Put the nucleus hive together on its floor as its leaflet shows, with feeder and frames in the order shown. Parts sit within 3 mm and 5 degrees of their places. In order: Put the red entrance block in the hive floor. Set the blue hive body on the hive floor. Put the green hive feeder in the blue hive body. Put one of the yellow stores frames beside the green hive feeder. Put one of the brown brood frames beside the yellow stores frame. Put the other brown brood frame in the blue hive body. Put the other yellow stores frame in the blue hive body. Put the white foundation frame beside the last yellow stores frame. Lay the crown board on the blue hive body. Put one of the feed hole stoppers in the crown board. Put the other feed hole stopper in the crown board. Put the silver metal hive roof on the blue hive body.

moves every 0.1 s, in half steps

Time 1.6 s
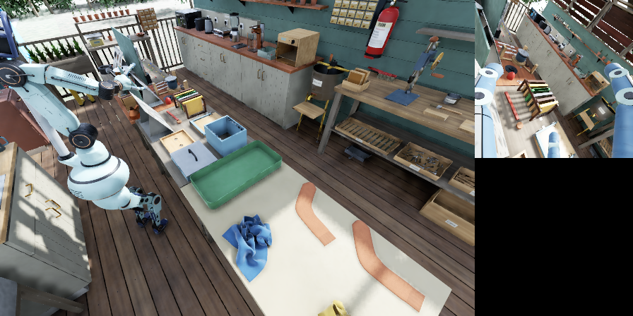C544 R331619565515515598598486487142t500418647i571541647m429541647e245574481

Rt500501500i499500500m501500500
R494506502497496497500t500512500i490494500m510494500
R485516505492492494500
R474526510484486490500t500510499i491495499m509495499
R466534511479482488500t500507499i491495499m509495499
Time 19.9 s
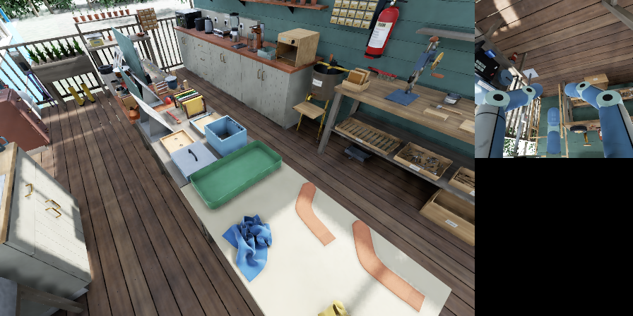C544 R698655169543589515514478596036t500474647i523513646m477513646e590572132

B558498569
B555499565
B550499560
B545498555
B541498550
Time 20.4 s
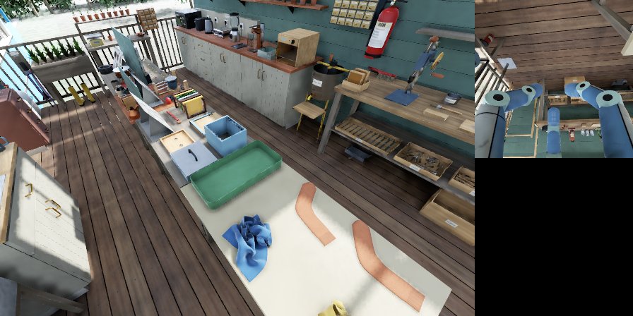C544 R715655198538589524491478597036t500474647i523513646m477513646e619572137

B536498543
B532498537
B527498531
B521498525
B515499518
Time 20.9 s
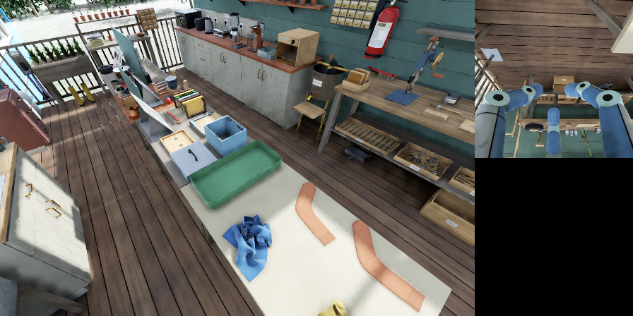C544 R722656213535589528480478595036t500474647i523513646m477513646e635572143

B509499511
hold
hold
hold
hold
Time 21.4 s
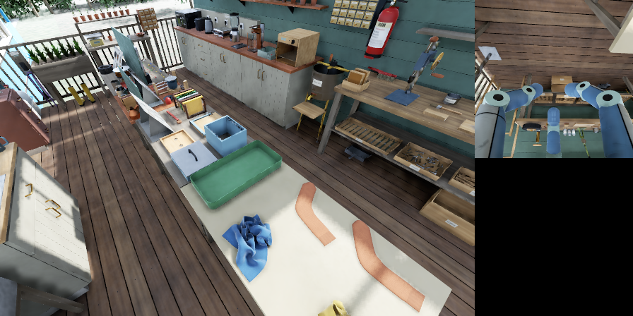C544 R722655216534589529478477595036t500474647i523513646m477513646e637572144

hold
hold
B504500500
B511499500
B519498500
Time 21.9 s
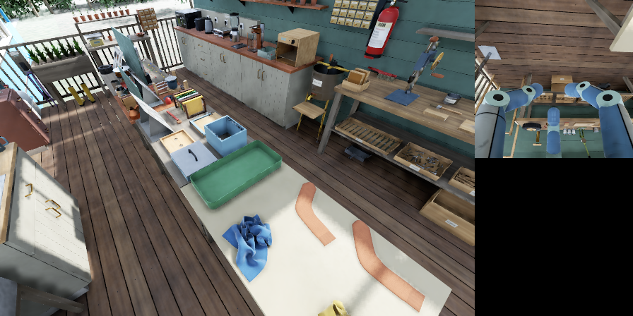C544 R724655217535589529478477595036t500474647i523513646m477513646e638572145

B528497500
B535496499
B542495499
B548494499
B554494500
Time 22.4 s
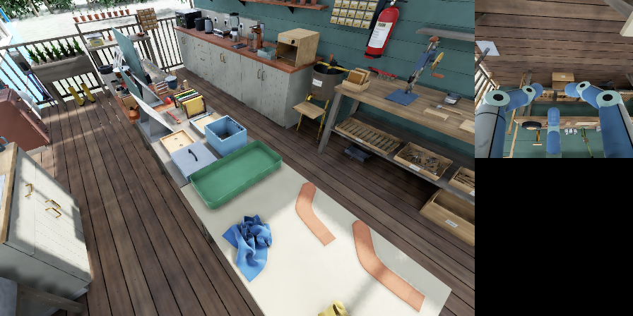C544 R743655229535589529479477595036t500474647i523513646m477513646e655572156

B559493500
B563493499
B566492499
B568492499
B570492499
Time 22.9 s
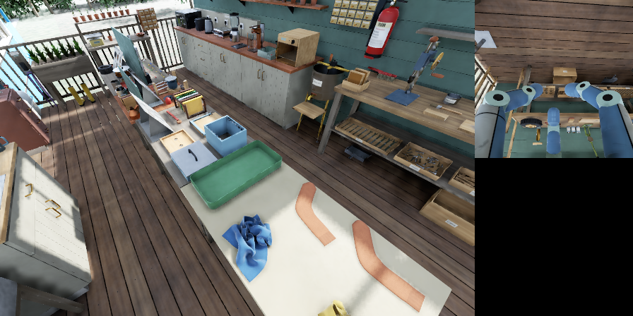C544 R773655248535589529479477595036t500474647i523513646m477513646e684572175

B570492499
B571492499
B570492499
B567493499
B564493499
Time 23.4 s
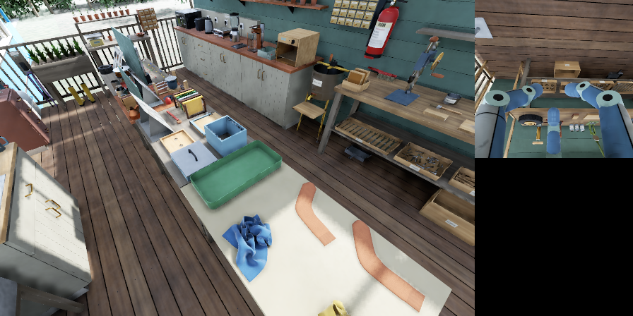C544 R805655269535589529479477595036t500474647i523513646m477513646e716572196

B561493499
B556493500
B550494500
B544495499
B538496499
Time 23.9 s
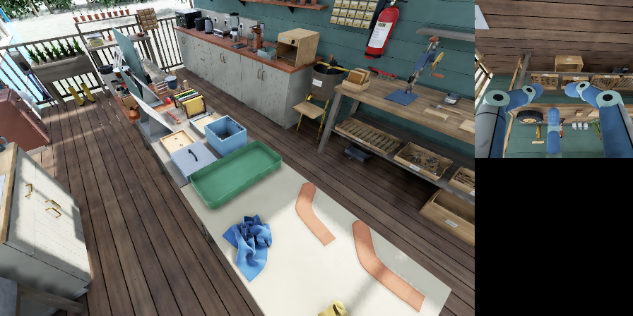C544 R827656283535589529479477595036t500474647i523513646m477513646e741572212

B531497500
B524498500
B515498500
B507499500
B503500502
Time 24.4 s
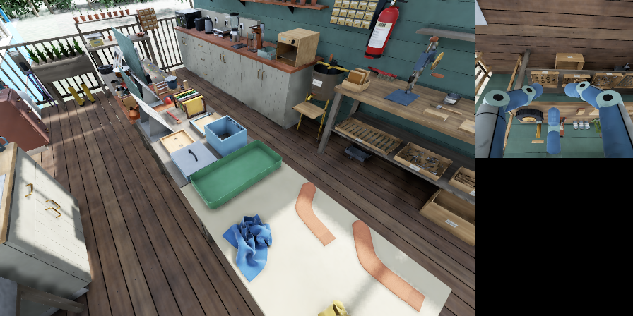C544 R837655289535589529479477595036t500474647i523513646m477513646e750572218

B505500507
B511500514
B517500521
B522500528
B527500534
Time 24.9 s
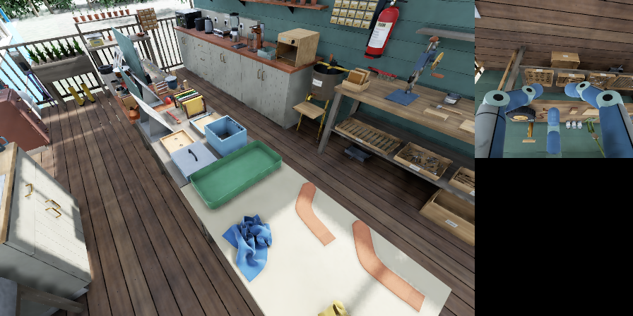C544 R838655299533589531472477593036t500474647i523513646m477513646e756572221

B531501540
B536501546
B540501552
B544502558
B548502562
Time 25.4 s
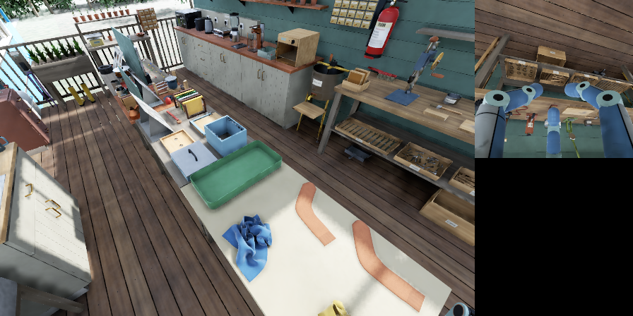C544 R839655326526589537455477586036t500474647i523513646m477513646e773572233

B552503567
B554503570
B556503573
B559503577
B560504580
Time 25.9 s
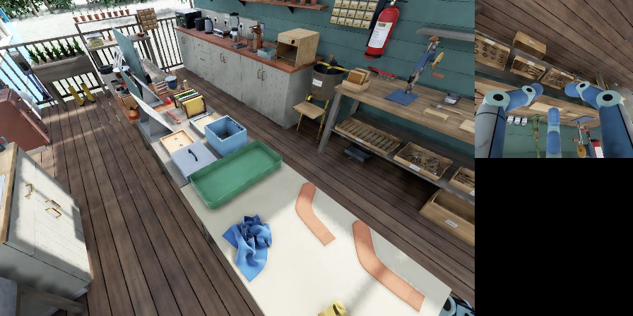C544 R832655365515589543433477571036t500474647i523513646m477513646e793572256

B562504582
B564504583
B565504584
B565505585
B565505585
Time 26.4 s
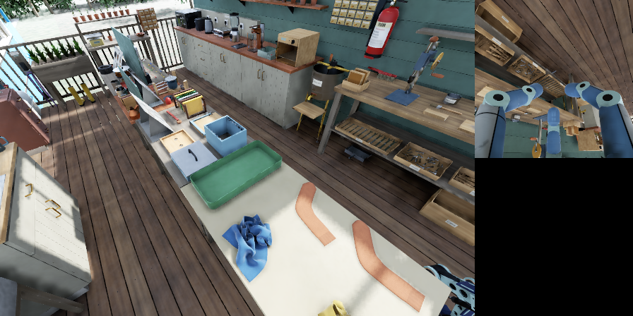C544 R810655404501589545414477546036t500474647i523513646m477513646e807572289

B565504585
B563504582
B562504581
B560504578
B557503575
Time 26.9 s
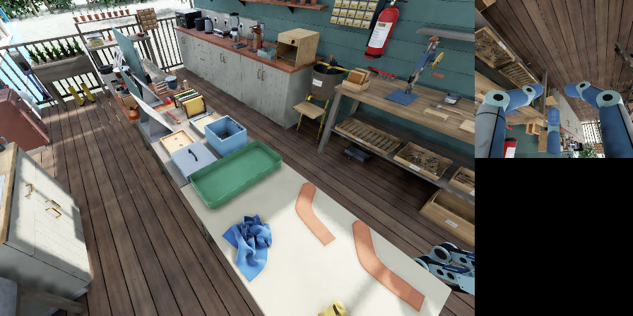C544 R782655432489589543405478521036t500474647i523513646m477513646e811572324

B555503573
B552503568
B549502564
B546502560
B542502555
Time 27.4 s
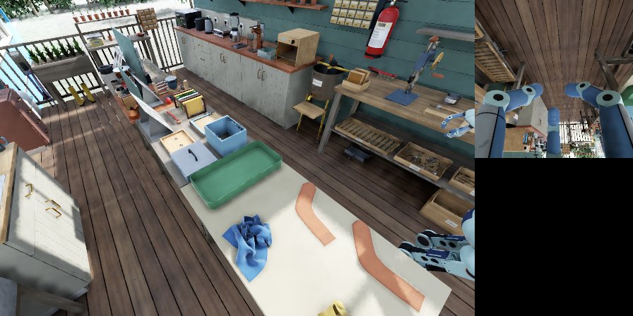C544 R748655450477589539403478494036t500474647i523513646m477513646e806572352

B537501548
B532501542
B528501537
B523500531
B518500524
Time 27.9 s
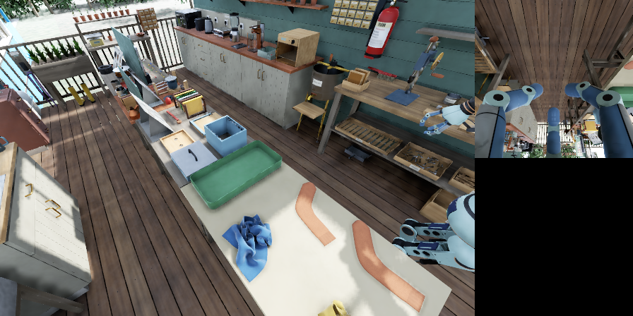C544 R728656456472589535405478481036t500474647i523513646m477513646e799572368

B513500517
B508500510
hold
B504500500
B509499500
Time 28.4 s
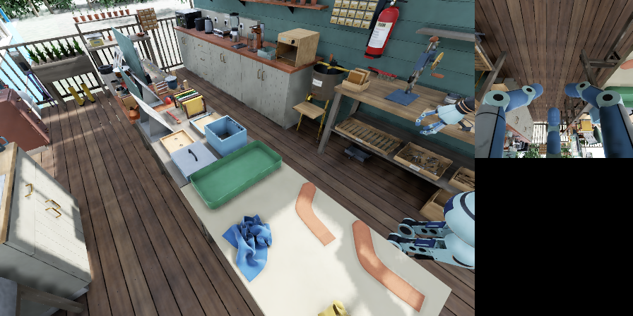C544 R725655456471589535405477478036t500474647i523513646m477513646e797572371

B515499500
B521500500
B527500500
B533499500
B537499500
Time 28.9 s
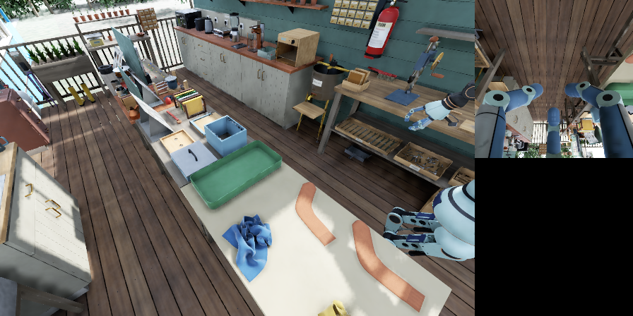C544 R716655467471589535405477478036t500474647i523513646m477513646e790572381

B542499500
B547499500
B552499500
B556498500
B559498500
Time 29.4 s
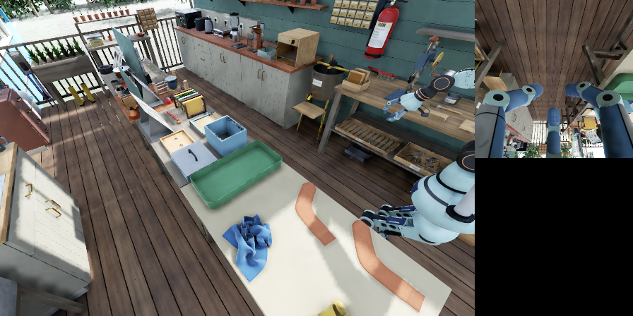C544 R699655489471589534405477478036t500474647i523513646m477513646e773572402

B562498500
B565499500
B568499500
B571498500
B572498499
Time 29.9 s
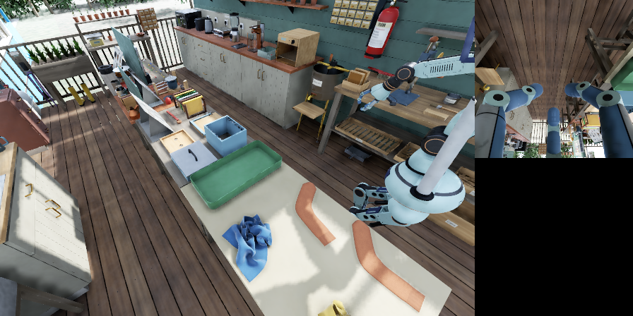C544 R676655518471589534405477478036t500474647i523513646m477513646e751572430

B572498499
B573498500
B574498500
B574498500
B573498500
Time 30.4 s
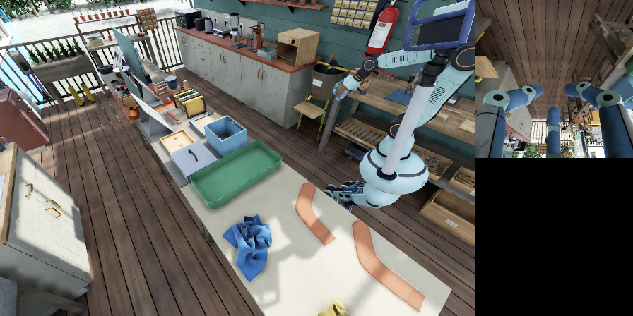C544 R653655546471589534405477478036t500474647i523513646m477513646e726572461

B572499500
B570499500
B567498500
B565498500
B562498500
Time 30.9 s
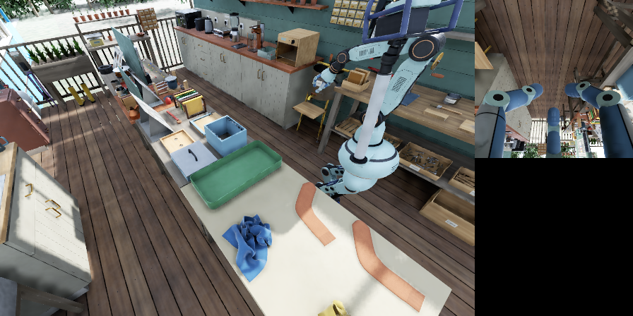C544 R628655579471589534405477478036t500474647i523513646m477513646e702572491

B559499500
B555499499
B550499499
B546499500
B541499500
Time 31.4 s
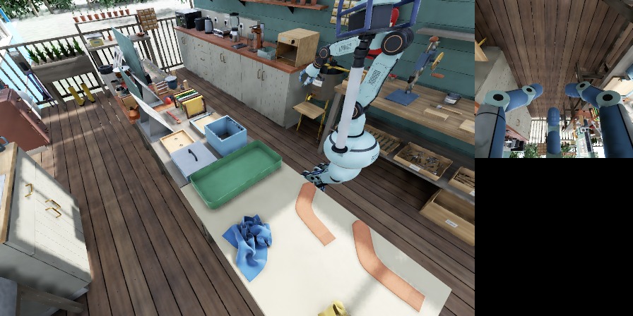C544 R610655601471589534405477478036t500474647i523513646m477513646e684572513

B536499500
B531499500
B525499500
B519499500
B514500500
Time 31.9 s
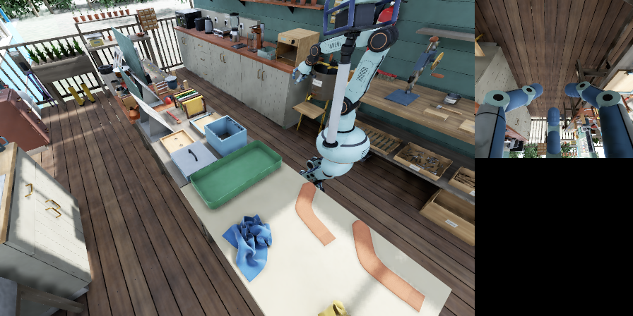C544 R601655612471589534405477478036t500474647i523513646m477513646e674572526

B508500500
B504500502
B506498508
B513495518
B522493529
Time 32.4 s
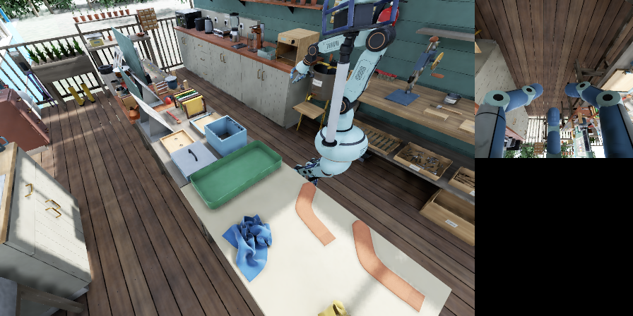C544 R597655613470589534406477475036t500474647i523513646m477513646e672572530

B530491539
B538489549
B544487558
B549486564
B554486570
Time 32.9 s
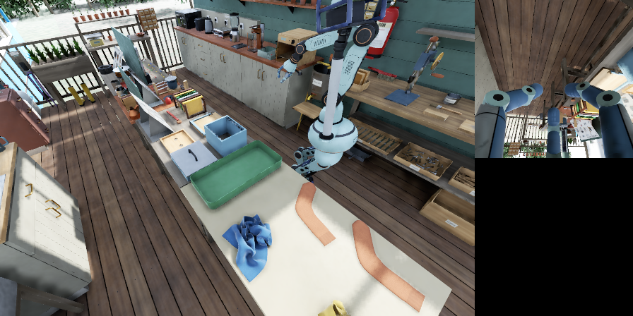C544 R573655621463589527413477456036t500474647i523513646m477513646e665572553

B558485575
B560485578
B561484579
B560484579
B559485578
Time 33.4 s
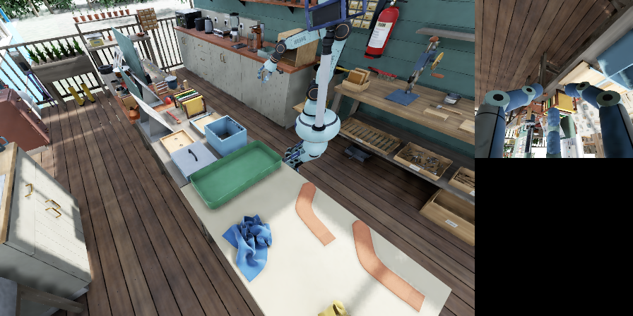C544 R538655622457589515430477433036t500474647i523513646m477513646e646572583

B556486574
B553486569
B548487564
B543488557
B537489549
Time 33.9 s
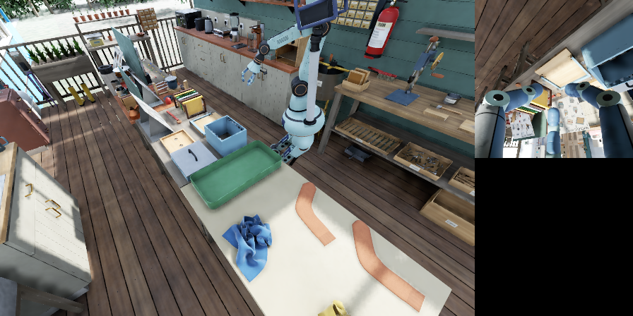C544 R509655614455589504448478418036t500474647i523513646m477513646e622572604

B530491539
B522493529
B513496519
B505498508
hold
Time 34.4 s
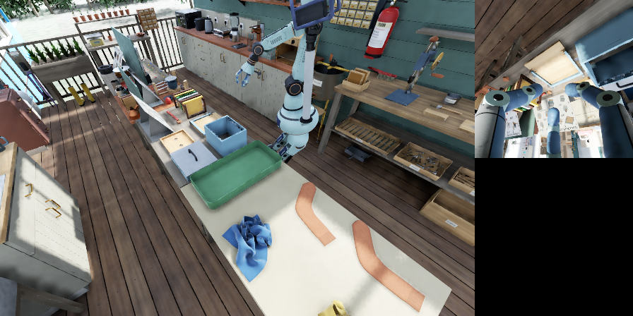C544 R500656610455589500455477414036t500474647i523513646m477513646e612572610

hold
hold
hold
hold
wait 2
B501498502
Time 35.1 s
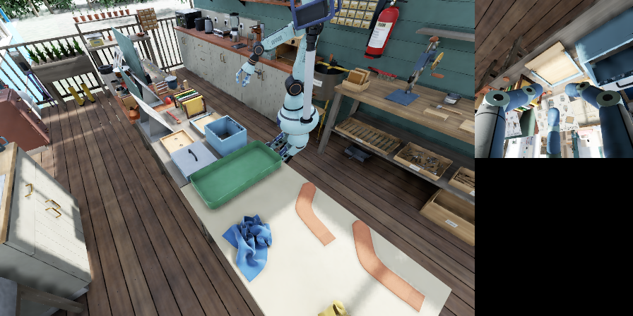C544 R501655610455589500455477414036t500474647i523513646m477513646e612572610

B504495506
B508491510
B511487514
B514484519
B518481524
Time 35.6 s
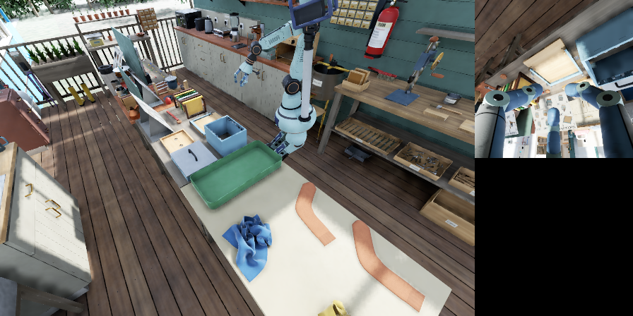C544 R496655612455589498459477412036t500474647i523513646m477513646e608572616

B521477527
B523474530
B525472533
B528470536
B530467539
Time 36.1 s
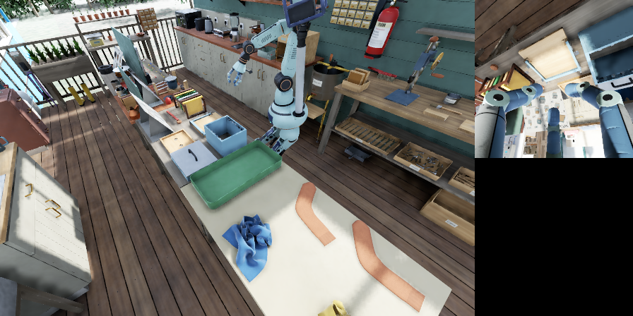C544 R484655614455589493469477408036t500474647i523513646m477513646e594572632

B531466541
B533464543
B534464543
B534463544
B534463545
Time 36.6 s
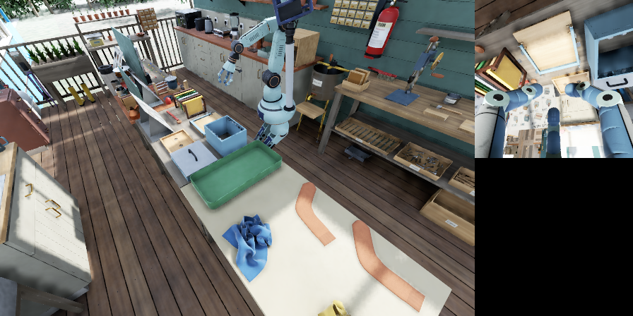C544 R466655616457589486484477404036t500474647i523513646m477513646e572572651

B534463544
B534463544
B533464543
B532466541
B530467539
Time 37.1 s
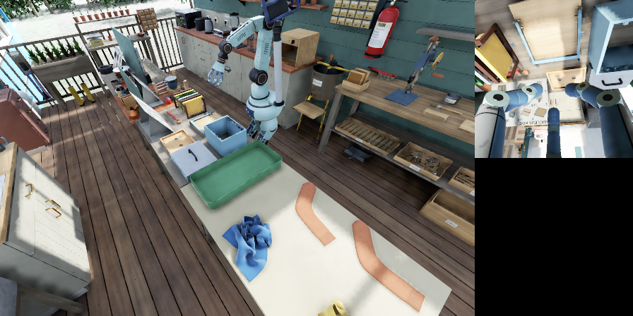C544 R447655615460589479500477403036t500474647i523513646m477513646e546572666

B528469537
B526471534
B523474531
B521477528
B518480523
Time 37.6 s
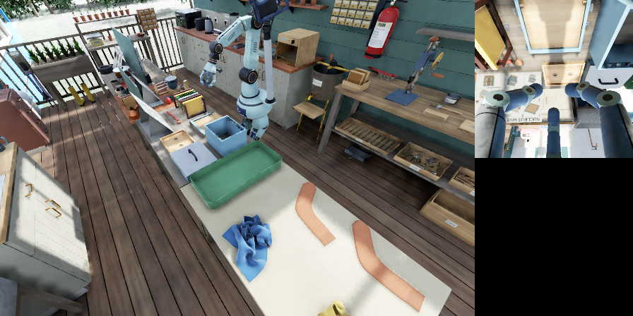C544 R434655612463589474513477403036t500474647i523513646m477513646e526572675

B515483519
B511487516
B508491512
B505494507
hold
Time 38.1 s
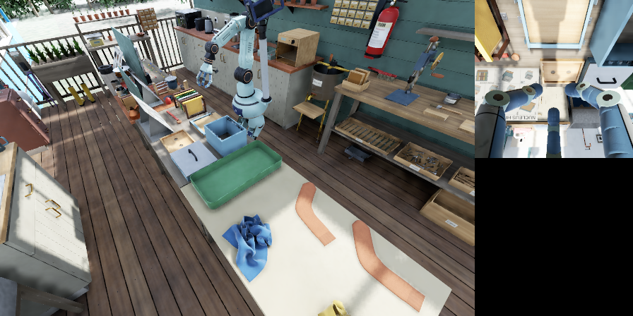C544 R428655610465589472518477404036t500474647i523513646m477513646e517572678

hold
hold
hold
hold
R500502500
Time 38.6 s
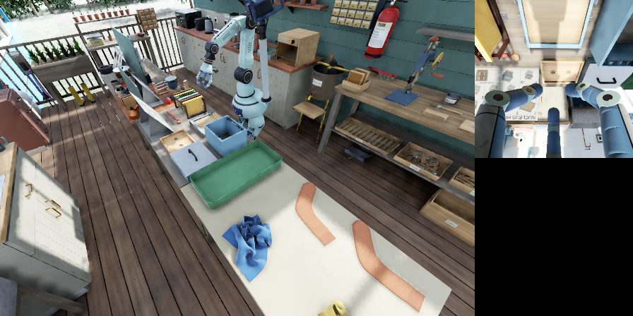C544 R428655610464589472518477404036t500474647i523513646m477513646e517572678

R500512500e500510500
R501528502e500526500
R503542501e500540500
R503548501500500500500e497544499
R500550500e497542499
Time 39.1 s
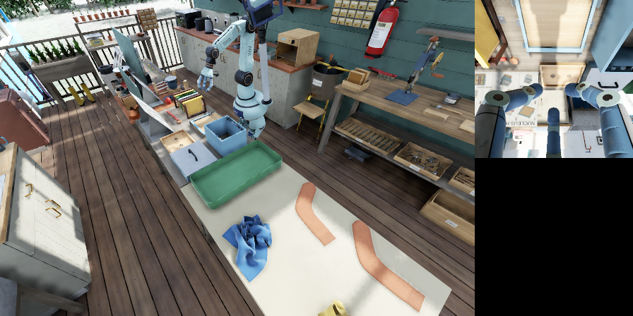C544 R429664610465589472518478404036t500474647i523513646m477513646e516579678

R497542499e500540500
R497538499e500540500
R500538500e500540500
R500538500e500538500
R499538498e500538500
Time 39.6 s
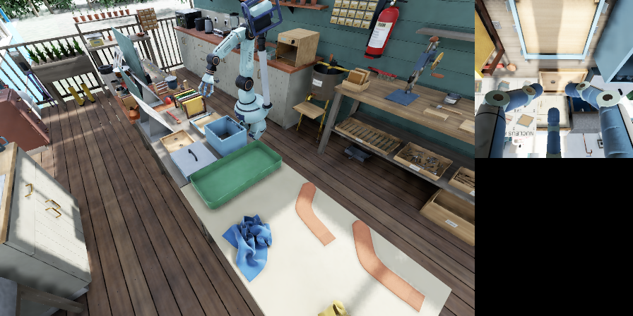C544 R429676610465589472518478404036t500474647i523513646m477513646e516590678

R499532498e503540501
R500520500e505532503
hold
hold
hold
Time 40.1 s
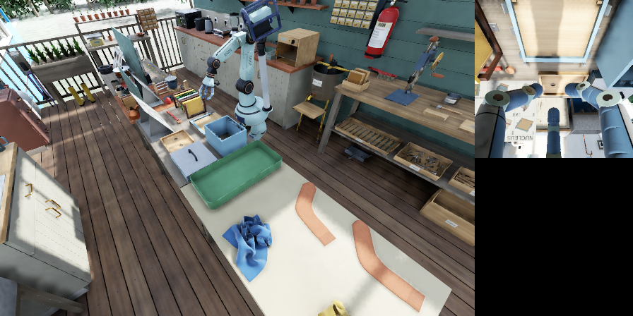C544 R428680610465589472518477404036t500474647i523513646m477513646e516596678

hold
hold
R486482502499504498500
R468462506501508496500
R452442509502512493500
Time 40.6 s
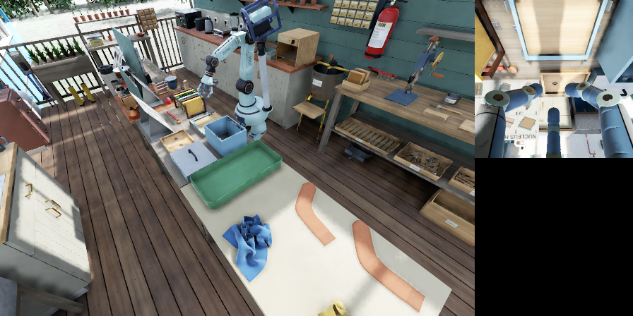C544 R425676610465590473515477404036t500474647i523513646m477513646e516596676

R442430510503514491500
R434422511503516491500
R432418511503518489500
R431418514503518489500
R429422514501518491500
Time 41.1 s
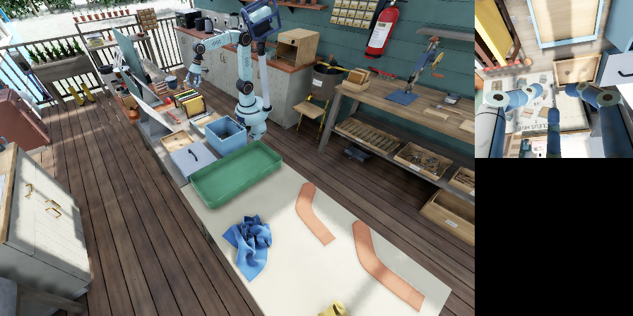C544 R408655614471594480497479402036t500474647i523513646m477513646e505595666

R422430519500520494500
R416440527500524494500
R410456533496530495500
R405472537495532497500
R402486542494532500500
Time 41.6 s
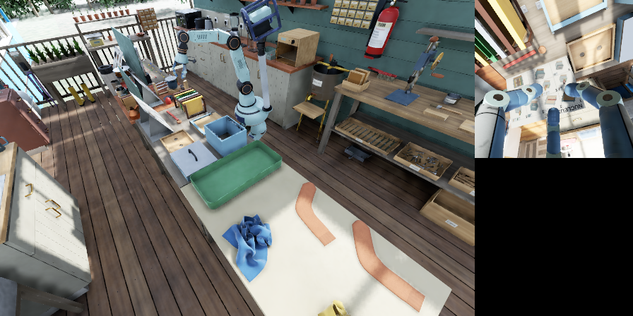C544 R386641622473595485473477406036t500474647i523513646m477513646e485599658

R401496546494534502500
R402500548492536502500
R402502548492536502500
R402506548492534502500
R403514546494534502500
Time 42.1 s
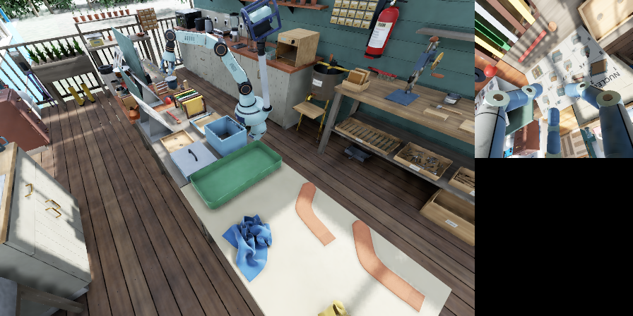C544 R359640636468594488445471421036t500474647i523513646m477513646e462608657

R414536540496530499500
R427560534497526497500
R450584522498516494500
R474600510501508491500
R492604502503504489500
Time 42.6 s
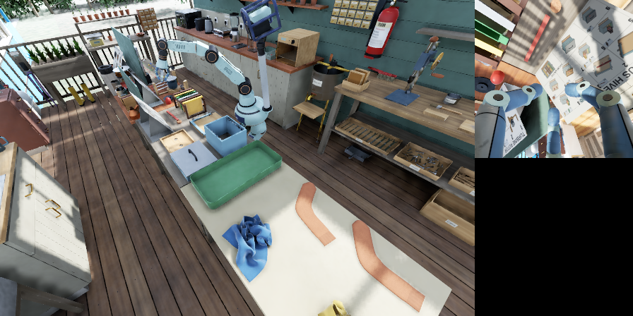C544 R343658644471595492430473434036t500474647i523513646m477513646e446619658

R497608499503502489500
R497608499503500489500
R497608499503500489500
R497608499503500489500
R498606501500500487500
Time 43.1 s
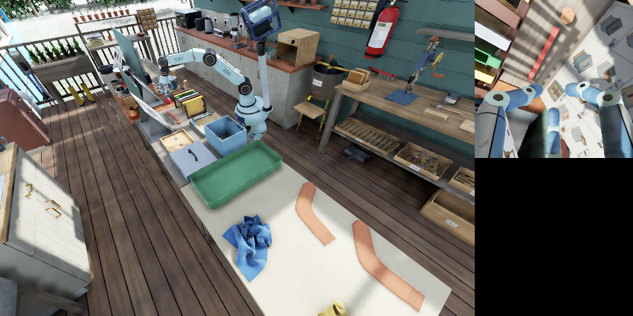C544 R343688644482598495427483434036t500474647i523513646m477513646e442623656

R500606500500500487500
R498606501503500489500
R497600499503500489500
R497596499503500489500
R497576499502500493500
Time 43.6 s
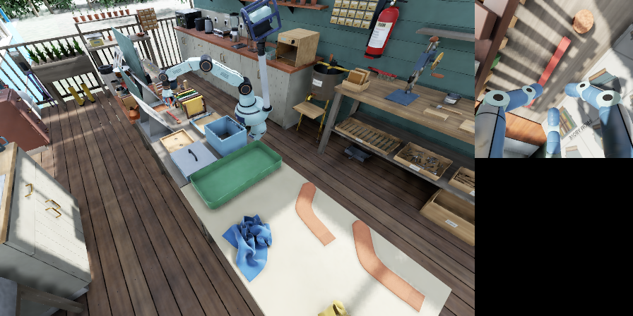C544 R343716644494600496425493434036t500474647i523513646m477513646e432634655

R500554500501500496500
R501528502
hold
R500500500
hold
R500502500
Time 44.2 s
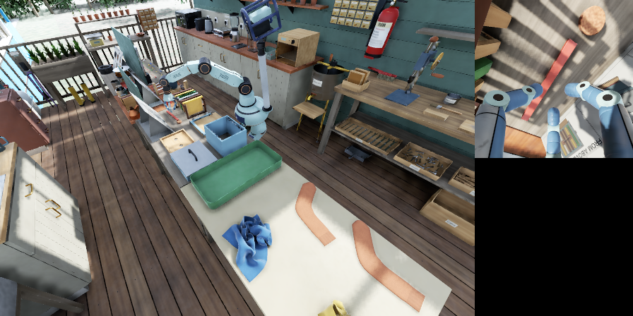C544 R343723644496600496425494434036t500474647i523513646m477513646e430638655

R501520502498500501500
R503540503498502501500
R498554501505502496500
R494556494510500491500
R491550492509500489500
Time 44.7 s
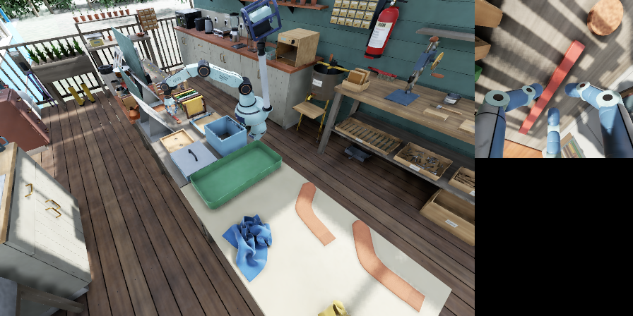C544 R343734644499600499425499434036t500474647i523513646m477513646e426644654

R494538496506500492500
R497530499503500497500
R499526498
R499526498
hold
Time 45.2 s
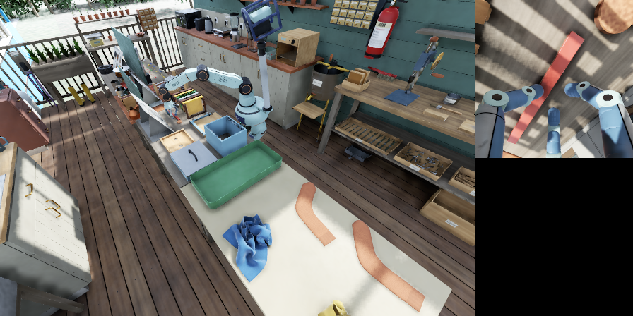C544 R343739644503600503424504435035t500475645i523513646m477513646e423650653

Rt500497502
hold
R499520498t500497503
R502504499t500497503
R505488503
